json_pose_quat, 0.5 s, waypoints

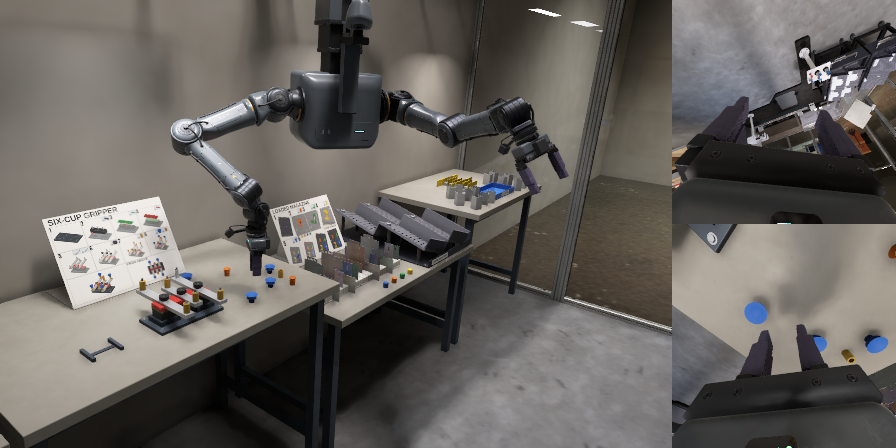R 263 -371 947, 0 -1 -100, -100 4 0, 36. L 807 307 1357, 43 36 -83, -9 93 36, 94. Base. Camera 1877 -743 1658, -88 36 -31, 36 93 5
{"right": {"position": [0.263, -0.371, 0.947], "rotation": [0.003, 0.693, -0.720, 0.003], "gripper": 0.036}, "left": {"position": [0.807, 0.307, 1.357], "rotation": [0.225, -0.001, 0.956, 0.191], "gripper": 0.094}, "base": [0.000, 0.000, 0.000]}

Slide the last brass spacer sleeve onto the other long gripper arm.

{"right": {"position": [0.145, -0.257, 0.907], "rotation": [0.000, 0.515, -0.857, 0.001]}}
